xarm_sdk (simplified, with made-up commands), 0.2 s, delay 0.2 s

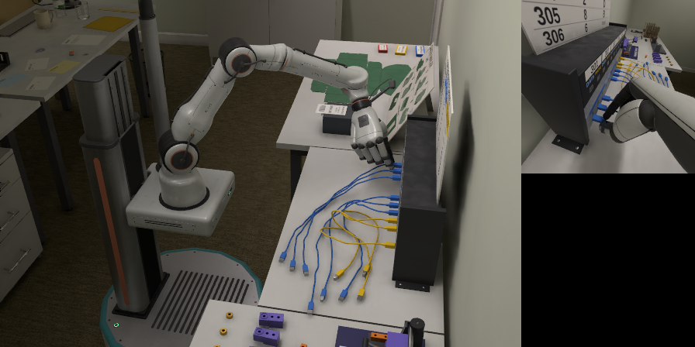R 721 169 94, 48 0 -88, 0 -100 0, 0, tips 21 52 176, 23 80 177, 9 61 99, -14 59 87, -30 55 80. Base. Camera 744 -1514 1144, -22 81 -55, 97 24 -3
arm.set_servo_cartesian([721.0, 168.8, 93.5, -179.9, -28.9, 0.1])
arm.set_gripper_position(0)
arm.move_thumb(21.4, 52.3, 176.1)
arm.move_index(22.8, 80.3, 177.4)
arm.move_middle(9.1, 61.0, 99.3)
arm.move_ring(-14.4, 58.9, 87.0)
arm.move_little(-30.2, 55.4, 79.9)
base.move(0.0, 0.0, 0.0)

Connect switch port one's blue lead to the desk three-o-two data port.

arm.set_servo_cartesian([721.4, 168.2, 93.1, -179.9, -28.9, 0.2])
arm.set_gripper_position(31)
arm.move_thumb(21.2, 46.6, 176.6)
arm.move_index(22.2, 85.5, 177.8)
arm.move_middle(9.1, 61.4, 105.1)
arm.move_ring(-14.3, 58.2, 91.6)
arm.move_little(-30.4, 55.0, 84.8)
base.move(-0.3, -0.1, 0.0)
